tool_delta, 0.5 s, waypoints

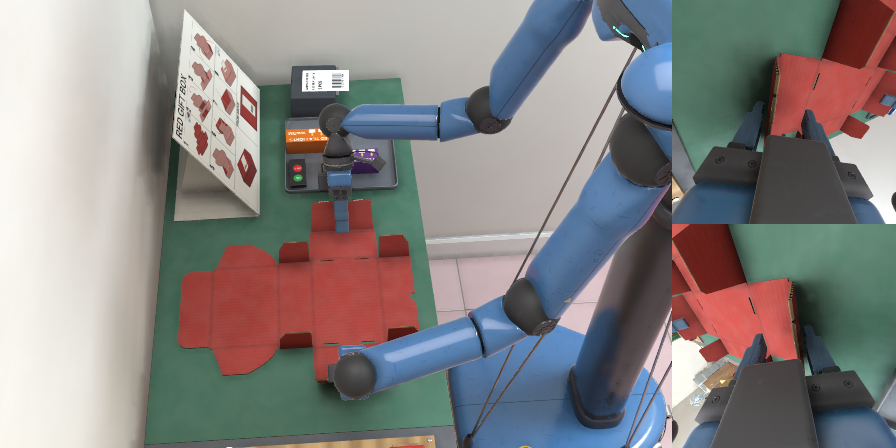R -27 1494 1234, 3 84 -55, -4 55 84, 55. L -8 1494 868, -3 84 54, -4 -54 84, 55. Base. Camera 1529, -2 77 64, 100 3 0

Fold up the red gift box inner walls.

R500491521469500500500 L500510520531500500500 B500500500
